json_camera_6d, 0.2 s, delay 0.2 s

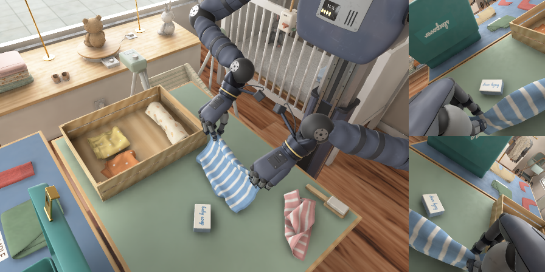R 32 4 899, 0 76 65, -83 37 -43, 0, tips 14 32 124, 18 47 124, 6 45 63, -10 43 56, -22 42 51. L 141 121 793, -16 57 81, 82 -37 43, 0, tips 15 -37 125, 17 -52 126, 6 -45 63, -10 -43 56, -22 -42 51. Base. Camera 1604, 3 -69 -72
{"right": {"position": [0.032, 0.004, 0.899], "rotation": [0.564, 0.535, -0.629, -0.826, 0.367, -0.428], "gripper": 0.000, "thumb": [0.014, 0.032, 0.124], "index": [0.018, 0.047, 0.124], "middle": [0.006, 0.045, 0.063], "ring": [-0.010, 0.043, 0.056], "little": [-0.022, 0.042, 0.051]}, "left": {"position": [0.141, 0.121, 0.793], "rotation": [-0.544, -0.733, 0.408, 0.823, -0.372, 0.430], "gripper": 0.000, "thumb": [0.015, -0.037, 0.125], "index": [0.017, -0.052, 0.126], "middle": [0.006, -0.045, 0.063], "ring": [-0.010, -0.043, 0.056], "little": [-0.022, -0.042, 0.051]}, "base": [0.000, 0.000, 0.000]}

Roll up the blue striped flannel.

{"right": {"position": [0.056, 0.012, 0.933], "rotation": [0.557, 0.543, -0.628, -0.828, 0.426, -0.366], "gripper": 0.000, "thumb": [0.016, 0.046, 0.120], "index": [0.020, 0.034, 0.118], "middle": [0.006, 0.045, 0.063], "ring": [-0.010, 0.044, 0.055], "little": [-0.021, 0.042, 0.051]}, "left": {"position": [0.166, 0.129, 0.827], "rotation": [-0.559, -0.726, 0.401, 0.825, -0.434, 0.363], "gripper": 0.000, "thumb": [0.016, -0.053, 0.119], "index": [0.020, -0.035, 0.119], "middle": [0.006, -0.045, 0.062], "ring": [-0.011, -0.043, 0.056], "little": [-0.021, -0.041, 0.051]}, "base": [0.000, 0.000, 0.000]}
